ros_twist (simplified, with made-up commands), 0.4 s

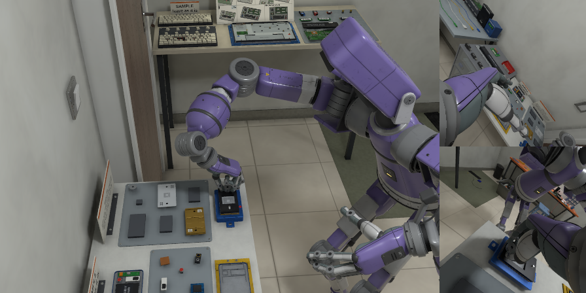R 475 -239 49, 0 0 -100, -93 38 0, 15, tips 15 31 124, 24 62 125, 6 62 125, -10 43 56. L 547 233 342, 18 -93 -31, -91 -28 31, 96, tips 15 12 123, 21 -106 124, 4 -106 125, -13 -107 122. Base. Camera 1032 613 1029, -41 -66 -63, -85 53 -1

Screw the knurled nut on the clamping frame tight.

right_twist: {linear: {x: -0.001, y: 0.002, z: -0.001}, angular: {x: -0.01, y: 0.01, z: -2.25}}
right_gripper: {position: 0.001}
right_thumb: {thumb_x: 0.000, thumb_y: 0.000, thumb_z: 0.000}
right_index: {index_x: 0.000, index_y: 0.000, index_z: 0.000}
right_middle: {middle_x: 0.000, middle_y: 0.000, middle_z: 0.000}
right_ring: {ring_x: 0.000, ring_y: 0.000, ring_z: 0.000}
left_twist: {linear: {x: 0.000, y: 0.000, z: 0.000}, angular: {x: 0.00, y: 0.00, z: 0.00}}
left_gripper: {position: 0.096}
left_thumb: {thumb_x: 0.000, thumb_y: 0.000, thumb_z: 0.000}
left_index: {index_x: 0.000, index_y: 0.000, index_z: 0.000}
left_middle: {middle_x: 0.000, middle_y: 0.000, middle_z: 0.000}
left_ring: {ring_x: 0.000, ring_y: 0.000, ring_z: 0.000}
cmd_vel: {linear: {x: 0.000, y: 0.000}, angular: {z: 0.000}}
